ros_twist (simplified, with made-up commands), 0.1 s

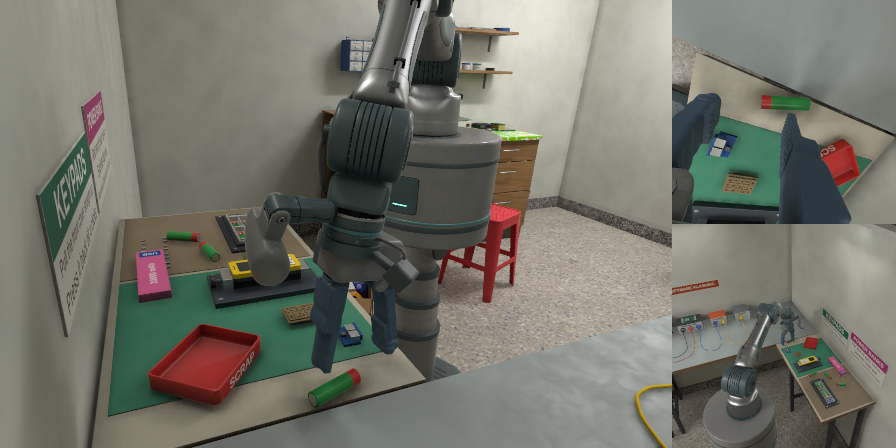R 707 322 34, 17 -5 -98, 95 -27 17, 73. Base. Camera 1015 619 351, -69 -64 -34, -69 72 3

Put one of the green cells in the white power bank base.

twist: {linear: {x: 0.062, y: 0.029, z: 0.059}, angular: {x: 0.02, y: -0.03, z: 0.28}}
gripper: {position: 0.080}
cmd_vel: {linear: {x: 0.000, y: 0.000}, angular: {z: 0.00}}
